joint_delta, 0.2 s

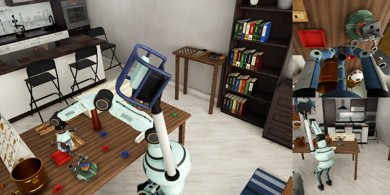R joints 8 34 76 2 62 -110, 562 -72 198, -2 2 -100, -20 98 2, 20, tips 0 -16 146, 15 9 146, -17 10 145. Torso joints 236. Base. Camera 43 1044 1230, -3 -85 -52, -100 7 -6

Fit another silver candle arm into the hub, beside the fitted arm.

R501505504501492497485t500520489i473484481m526486483 B500500500
